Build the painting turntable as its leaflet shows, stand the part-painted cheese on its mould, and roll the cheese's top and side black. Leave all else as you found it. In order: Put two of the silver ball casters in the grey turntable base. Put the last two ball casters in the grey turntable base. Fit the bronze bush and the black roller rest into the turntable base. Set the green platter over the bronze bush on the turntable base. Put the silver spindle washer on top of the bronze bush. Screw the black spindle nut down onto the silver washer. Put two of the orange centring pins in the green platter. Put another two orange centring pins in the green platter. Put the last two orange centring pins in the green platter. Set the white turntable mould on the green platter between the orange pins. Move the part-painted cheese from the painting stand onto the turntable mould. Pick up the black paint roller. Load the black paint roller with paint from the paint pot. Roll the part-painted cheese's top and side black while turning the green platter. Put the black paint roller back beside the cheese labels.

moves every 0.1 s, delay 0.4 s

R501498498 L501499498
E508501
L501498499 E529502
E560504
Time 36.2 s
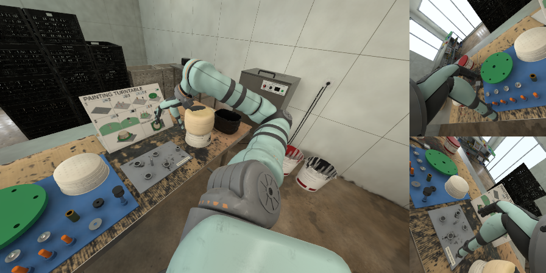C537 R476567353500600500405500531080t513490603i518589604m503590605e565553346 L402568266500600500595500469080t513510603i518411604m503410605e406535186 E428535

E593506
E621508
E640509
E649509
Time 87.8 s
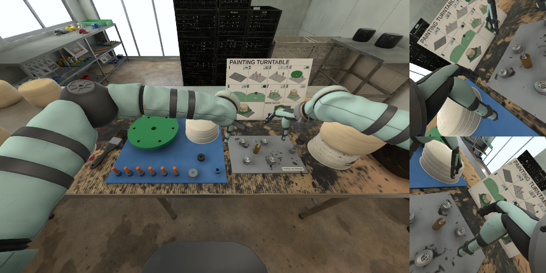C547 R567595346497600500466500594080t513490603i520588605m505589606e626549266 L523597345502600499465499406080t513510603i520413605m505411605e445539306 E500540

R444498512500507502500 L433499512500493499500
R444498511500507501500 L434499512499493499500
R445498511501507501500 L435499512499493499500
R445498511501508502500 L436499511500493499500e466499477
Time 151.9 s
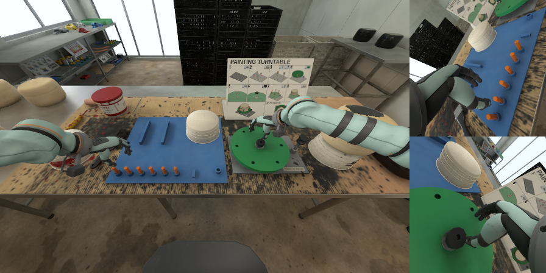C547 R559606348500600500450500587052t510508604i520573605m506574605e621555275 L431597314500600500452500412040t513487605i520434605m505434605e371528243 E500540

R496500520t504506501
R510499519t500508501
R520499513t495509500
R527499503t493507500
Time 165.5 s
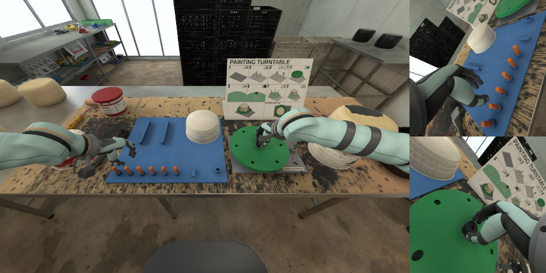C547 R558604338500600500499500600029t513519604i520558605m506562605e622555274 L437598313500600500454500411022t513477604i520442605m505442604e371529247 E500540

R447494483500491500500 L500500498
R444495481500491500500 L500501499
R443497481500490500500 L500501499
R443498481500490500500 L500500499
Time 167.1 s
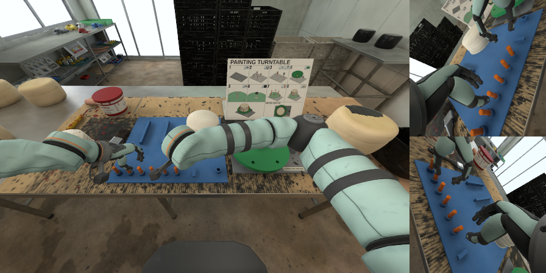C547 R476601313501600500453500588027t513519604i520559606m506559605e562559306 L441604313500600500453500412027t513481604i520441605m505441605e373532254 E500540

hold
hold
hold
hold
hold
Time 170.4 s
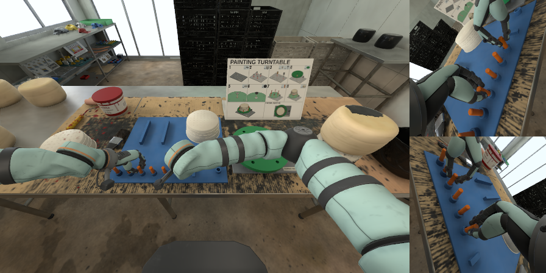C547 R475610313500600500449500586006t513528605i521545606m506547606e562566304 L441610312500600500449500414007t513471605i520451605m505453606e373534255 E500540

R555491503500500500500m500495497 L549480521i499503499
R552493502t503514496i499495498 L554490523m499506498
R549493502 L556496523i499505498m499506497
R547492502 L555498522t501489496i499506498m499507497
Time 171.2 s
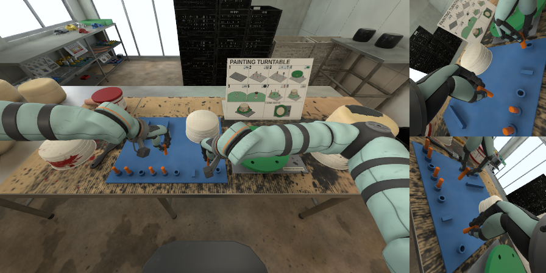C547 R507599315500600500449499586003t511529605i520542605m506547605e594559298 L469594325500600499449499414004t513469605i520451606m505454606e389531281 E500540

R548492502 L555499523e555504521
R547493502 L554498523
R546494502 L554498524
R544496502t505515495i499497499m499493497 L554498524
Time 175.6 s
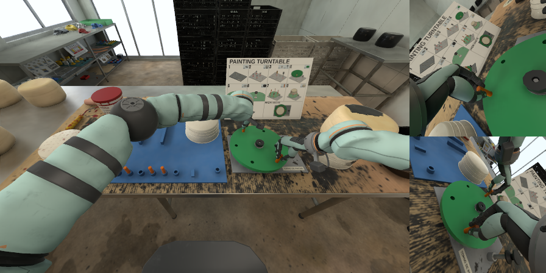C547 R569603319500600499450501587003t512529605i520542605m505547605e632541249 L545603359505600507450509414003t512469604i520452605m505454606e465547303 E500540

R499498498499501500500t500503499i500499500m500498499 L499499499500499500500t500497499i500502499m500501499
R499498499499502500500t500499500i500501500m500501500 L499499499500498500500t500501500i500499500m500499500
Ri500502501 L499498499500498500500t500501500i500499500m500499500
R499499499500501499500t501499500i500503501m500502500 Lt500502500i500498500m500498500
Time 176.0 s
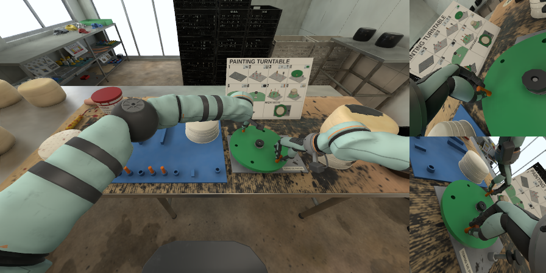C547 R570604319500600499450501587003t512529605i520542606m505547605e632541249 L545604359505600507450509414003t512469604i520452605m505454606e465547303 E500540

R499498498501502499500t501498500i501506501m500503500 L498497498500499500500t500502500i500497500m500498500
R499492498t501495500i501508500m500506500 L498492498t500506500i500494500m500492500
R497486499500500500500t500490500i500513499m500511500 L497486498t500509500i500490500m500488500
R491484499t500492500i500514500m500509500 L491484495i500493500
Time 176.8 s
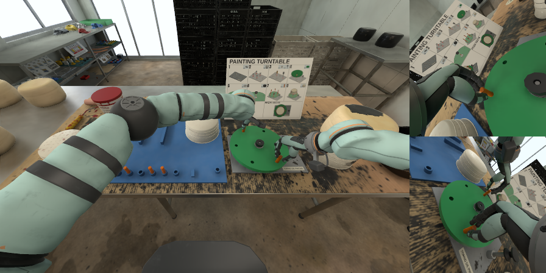C547 R569601319501600499453501588016t513522605i520549606m506554605e632540249 L545601359504600507453509412017t513476604i520445605m505446606e465545303 E500540

R444497496 L441497476e443485498
R443497496 L438498475498501501500e440488493
R443498495 L438499474
R443498495 L438499474497500502500
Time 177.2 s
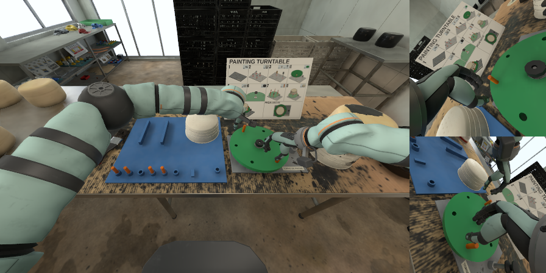C547 R557597318501600499453501588029t513518605i519560605m506560605e630545258 L533596354505600508453509412027t512481604i520441605m505440606e450539306 E500540

R443498495501500501500 L438499474
R443498495 L438499474
R443498494 L438499474498500501500
R443499494 L438499474497500502500
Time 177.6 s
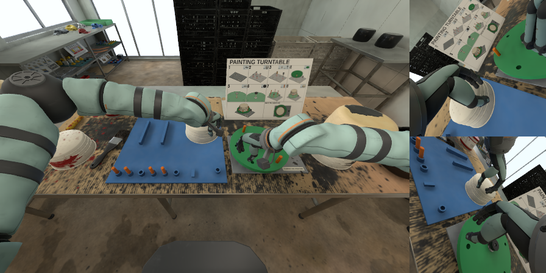C547 R530597317501600499453502588028t513519605i519560605m506560605e611555286 L504596342504600506453507412027t512481604i520441605m505440606e418533301 E500540

R444499495 L438500474e454491454
R445500496 L439500475498500501500
R446501496 L440501475498500501500
R448502495501500501500 L440503475498500502500
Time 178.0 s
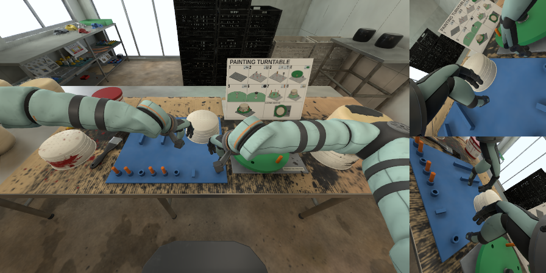C547 R508597315500600499454501589028t513519605i519560605m506560605e594557298 L480596333503600505453506412027t512481604i520441605m505440606e399532291 E500540

R453504496e453508500 L442504476498500502500
R462505497 L451505479498500501500
R471507498 L463507483
R483510499 L478512490499500501500
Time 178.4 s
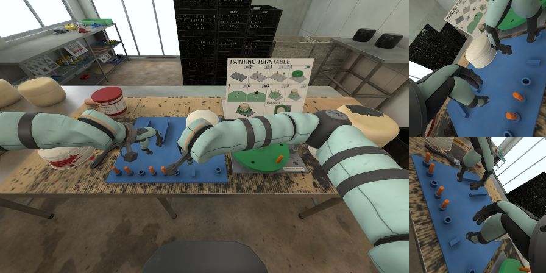C547 R484597314501600499454501589028t513519605i519560605m506560605e568556306 L454597322502600503453503412027t512481604i520441605m505440606e380529268 E500540

R493512500 L490514495
R499508501 L497509498
R501502500
hold
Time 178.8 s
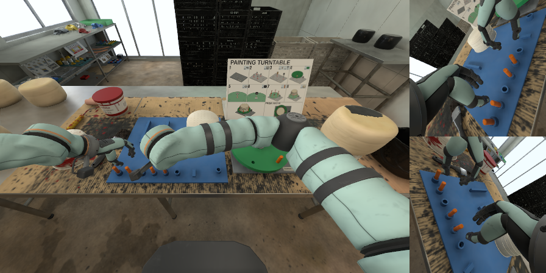C547 R466600313501600500454501589028t513519605i519560605m506560605e551559306 L432600314501600501453501412027t512481604i520441605m505440606e372528246 E500540

hold
hold
hold
hold
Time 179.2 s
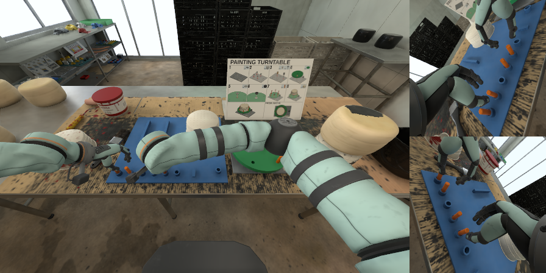C547 R463604313500600500454500589028t513519605i519560605m506560605e548561304 L429604313500600500453500412027t512481604i520441605m505440606e371529244 E500540

hold
hold
R503498499 L503498499
L504498499
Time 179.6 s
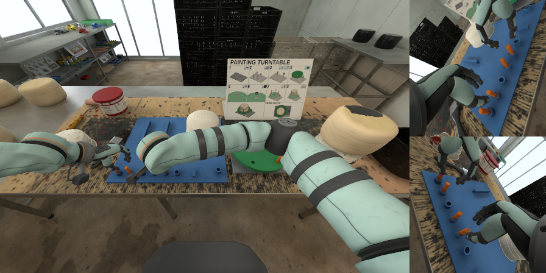C547 R463604313500600500453500589028t513519605i519560605m506560605e549561305 L429604313500600500453500412027t512481604i520441605m505440606e371529244 E500540

hold
R502499499
hold
hold
R501505499 L501505499
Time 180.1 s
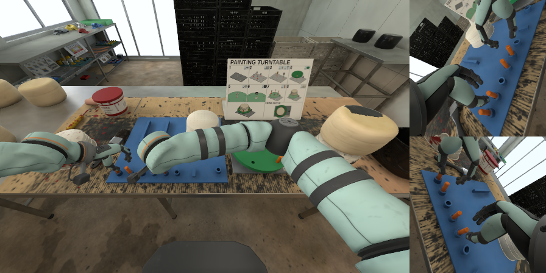C547 R464604313500600500453500589028t513519605i519560605m506560605e549561305 L430604313500600500453500412027t512481604i520441605m505440606e371529245 E500540

R500515498 L501516499
R500519499 L501520499
R500517499 L501517500
R501510499 L501510499
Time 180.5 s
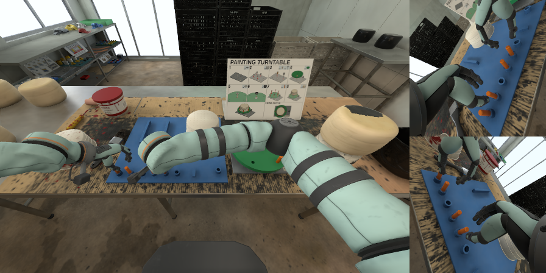C547 R464605313500600500453500589028t513519605i519560605m506560605e549562305 L430604313500600500453500412027t512481604i520441605m505440606e371529245 E500540

R501503498
hold
hold
Rt500502500 Lt500499500m500502499
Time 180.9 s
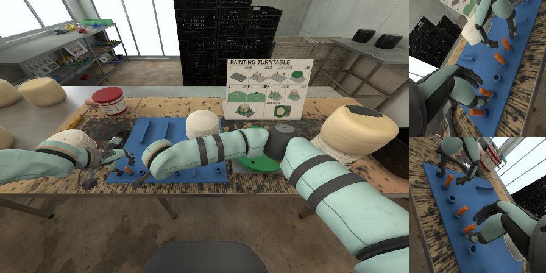C547 R464612313500600500454500589028t513519605i519560605m506560605e549566304 L430612313500600500453500412027t512481604i520441605m505440606e371532248 E500540

R501499500500499500500t500506500i501496500m500495500 Lt500495500i500504500m500506499
R501499500500498500500t500506500 L501499500500501500500
R501498499t500506500i500495500m500495500 L501499499500502500500t500495500i500504500
R501498498500499500500t500505500i500495500m500495500 L501498499500502500500t500496500i500504500m500504500
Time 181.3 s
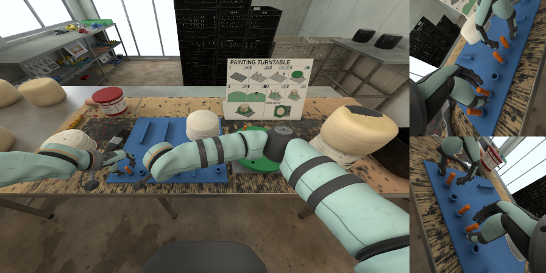C547 R464613313500600500453500589028t513519605i519560605m506560605e549567304 L430613313500600500453500412027t512481604i520441605m505440606e371532249 E500540

R501498498500498500500t500505500i500495500m500495500 L501498499t500496500i500504500m500504500
Rt500505500i500495500m500495500 L501499499500501500500t500496500i500504500m500504500
R501498499500498501500t500505500i500495500m500495500 L501499499500502500500t500496500i500505500m500504500
R501497500t500506500i500495500m500495500 L501497499t500496500i500505500m500504500
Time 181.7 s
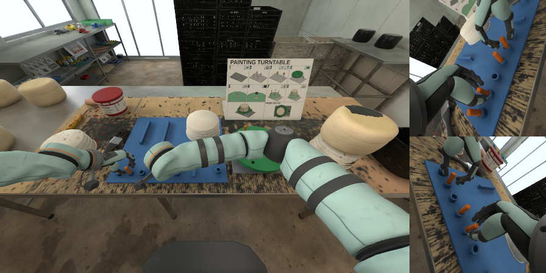C547 R464613313500600500452500588018t513525605i520556605m506555605e550567303 L430613313500600500451500413018t513476604i520445605m505445605e371532249 E500540

R501490500t500501500i500495500m500499500 L501489499t500496500i500505500m500504500
R503481499t500504498i500499499m500498499 L503480499t500499500i499505500m500505500
R510474500t500509497i499497499m499496498 L510475501i499502500m501500500
R519471503t501514495i499496498m499494497 L521474503t500493498i499502499m500501499
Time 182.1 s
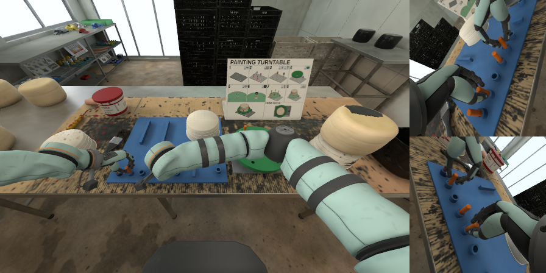C547 R464613313500600500449500586007t513530605i520550606m506550606e550567304 L430613313501600500449500414008t513471604i521450605m505450605e371532249 E500540

R534473507t501511497m500495498 L537478507t501487496i499503498m500503498
R548475510t501511496m500494497 L550483512t501485495i499505498m499505497e515499545
R556477512t501512496i498494498 L555487513t502488496e522498552
R559479513500500499500 L555489512t501488496i499507498m500507497e528498552
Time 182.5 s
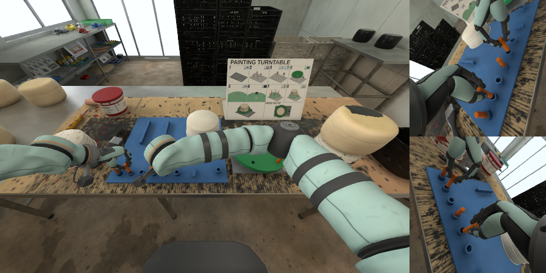C547 R466606313500600500449500586005t513530605i520549605m506549606e552563305 L432606313501600500449501414006t513472605i520453606m505453606e372530247 E500540

R560485512 L554491511
R561491512 L553492511
R561496512 L553493511
R561498513 L554493511
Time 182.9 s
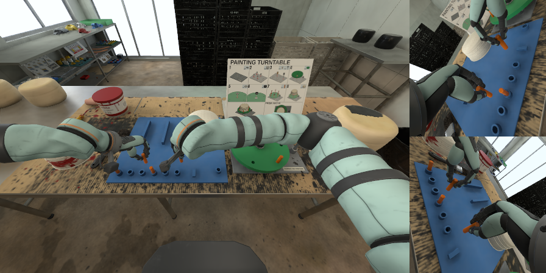C547 R487594318499600500449499586004t513532605i520549605m505548605e577556304 L454598318500600500449500414003t513469604i520452606m505452605e381529270 E500540

R562499513 L554494512
R561499513500501500500 L553494512
R561499513 L552494511e551498525
R560499513 L552495512
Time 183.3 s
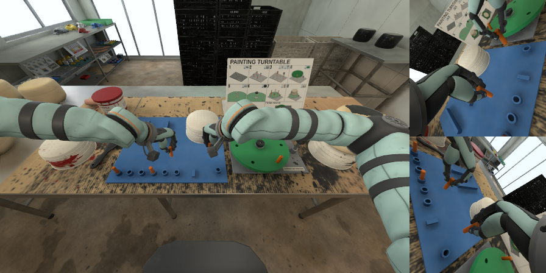C547 R513591324500600500449500586004t513532605i520549605m505548605e602555293 L477596324500600500449500414003t513469604i521453606m506452605e398529289 E500540

R560500512 L551496512
R560501512 L550497512
R558501513 L548497512
R554501512500501499500 L544498511501499499500
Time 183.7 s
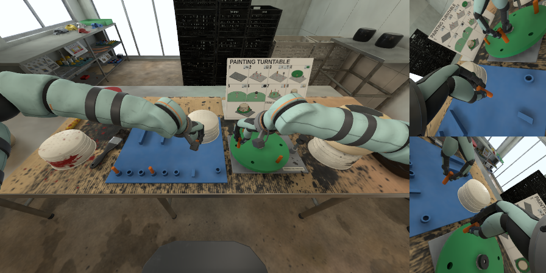C547 R537591329499600500450499586004t513532605i520549605m505548605e617553280 L497594329500600499449499414003t513469604i521453606m506452605e414528298 E500540

R546501510 L536500509
R537503507 L528501507
R524506505 L518504505
R512508502 L510507503
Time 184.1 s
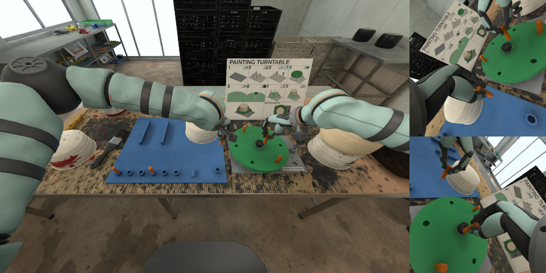C547 R563592335499600500450500586004t513532605i520549605m505548605e628548263 L520593334499600499449499414003t513469604i521453606m506452605e436529304 E500540

R505505500
L499500500
hold
L499499499t502488496
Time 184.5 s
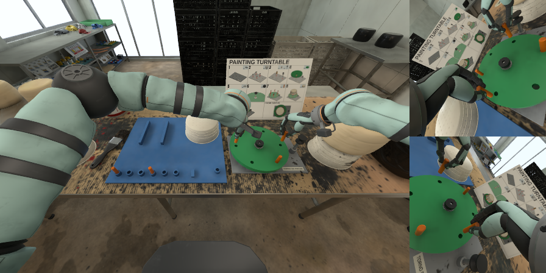C547 R580595339500600500450500587004t513532605i520549605m505548605e630547256 L534595338500600500450500413003t513469604i521453606m506452605e450533305 E500540

R499498499
hold
hold
hold
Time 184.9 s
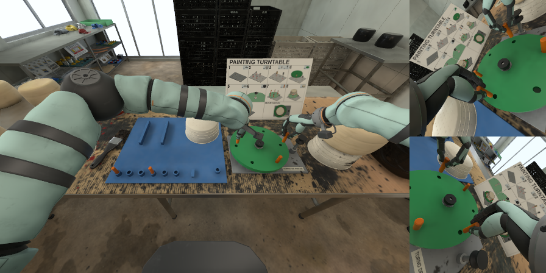C547 R582596339500600500450500587004t513532605i520549605m505548605e631547256 L534596338500600500450500413003t513469604i521453606m506452605e451534305 E500540

hold
R498498499 L498498499
R496498498 L496498498
hold
R498498499
hold
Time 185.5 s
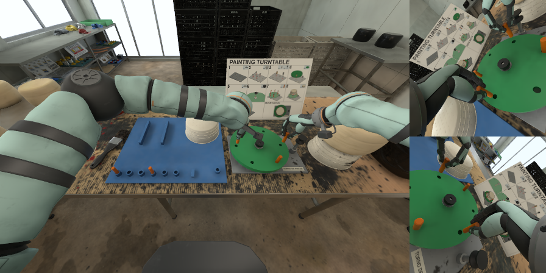C547 R582596339500600500450500587004t513532605i520549605m505548605e631547256 L534596338500600500450500413003t513469604i521453606m506452605e450534305 E500540

hold
L499499499
R500501499501500501500 L499501499501500499500
R500503498501500502500 L499502499501500497500
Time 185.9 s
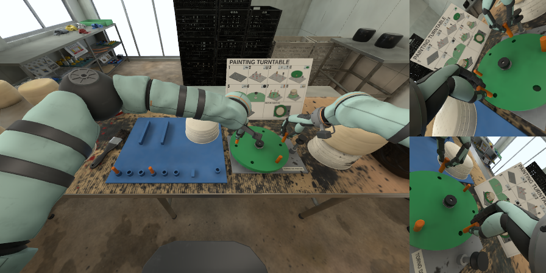C547 R581596339500600500450500587004t513532605i520549605m505548605e631547257 L534596338500600500450500413003t513469604i521453606m506452605e450534305 E500540

R500503498501500502500 L499503499501500497500
R500502499 L498503500501500497500
R501502499501500501500 L498503500501500497500
R500503498501500502500 L499503499501500497500
R500503498 L499504498501500498500
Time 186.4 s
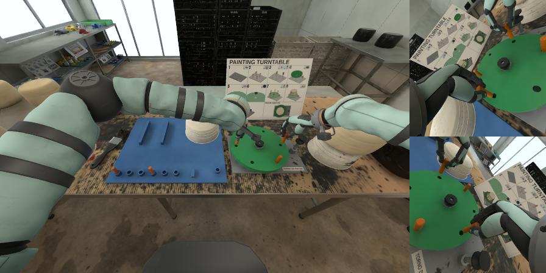C547 R581598339498600501450498587004t513532605i520549605m505548605e631547256 L534598338503600501450503413003t513469604i521453606m506452605e449535305 E500540

R499504499 L499504498
R499504499 L499504499
R499504499 L499504499
R499504499 L499504499
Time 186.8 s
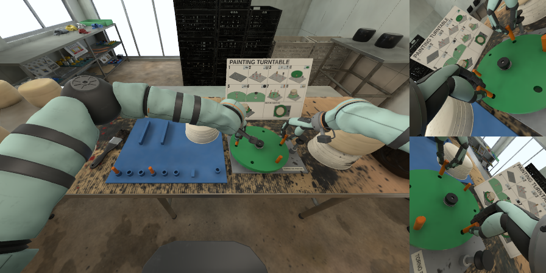C547 R582600339496600502450496587004t513532605i520549605m505548605e631548255 L534599338507600503450506413003t513469604i521453606m506452605e447537306 E500540

R499504499 L499504499
R499503499 L499504499
R499503499 L499503499
L499501499t503488496
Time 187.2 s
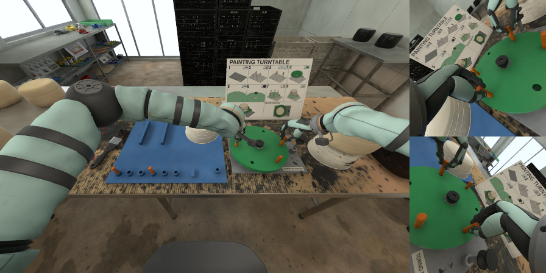C547 R582602339496600502450496587004t513532605i520549605m505548605e631549255 L534602338507600503450506413003t513469604i521453606m506452605e447539306 E500540

hold
hold
Rt500508497i499495498m500496498 Lt501492497i498504498m499504498
R499499499500501500500t500502499i500499499m500499499 L499499499501499500500t500498499i499501499m500501499
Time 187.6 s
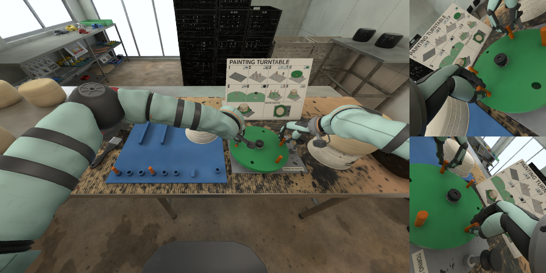C547 R582604339496600502450496587004t513532605i520549605m505548605e631550255 L534604338507600503450506413003t513469604i521453606m506452605e448541306 E500540

R499499499500502500500t500499500i500501500m500501500 L499499499501498500500t499501500i500499500m500499500
R499498498500502500500t500499500i500502500m500502500 L499498498500498500500t500501500m501498500
Rt500498500i500502500m500502500 Lt500501500i500498500m500498500e504498500
R499497499500501500500t500498500i500503500m500502500 L499497499500499500500t500502500i500498500m500497500
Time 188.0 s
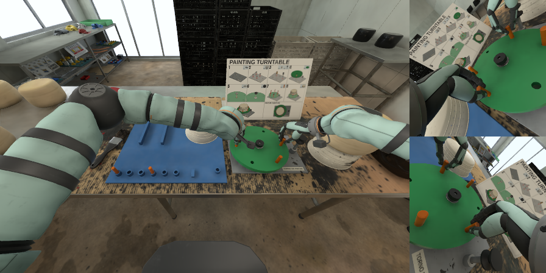C547 R582604339496600502451496587004t513532605i520549605m505549605e631550255 L534604339507600503450506413004t514469604i521453605m505453605e448541306 E500540

R499492499t500493500i500506500m500506500 L499492499t500506500i500492500m500493500
R497486499t500490500i500509500m500509500 L497487499t499510500i500489500m500489500
R491485497i500507500 L491485497t499508500m500492500
R483486496i500504500m500504500 L483485495i499495500
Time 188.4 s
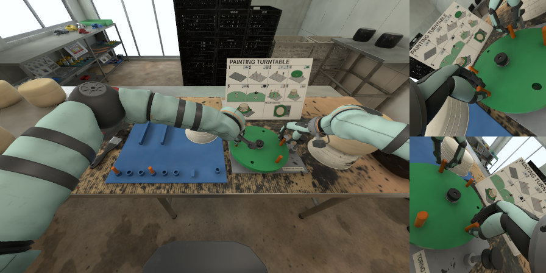C547 R582604339496600502453496588009t513530605i520551605m505551605e631550255 L534604338507600503452506412008t514471605i521451606m506450605e448540306 E500540

R471488493500500499500 L472488492
R460491491 L461492491499500501500
R449494489 L452495489e458490494
R441496488 L446497487e453490490
